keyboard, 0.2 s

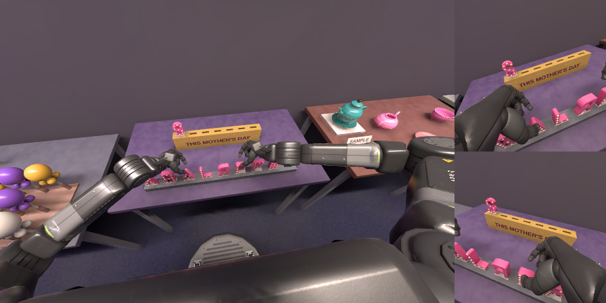R 63 535 363, -49 87 -7, -15 0 99, 18, tips 15 24 124, 15 71 126, 6 43 74, -10 40 66, -22 39 59. L -175 534 325, 42 90 7, 15 0 -99, 17, tips 15 -24 124, 15 -69 125, 6 -43 74, -10 -40 66, -22 -39 60. Base. Head -8 52. Camera 1416, 0 80 60, 100 0 0

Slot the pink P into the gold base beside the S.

R> f7 s1 x1
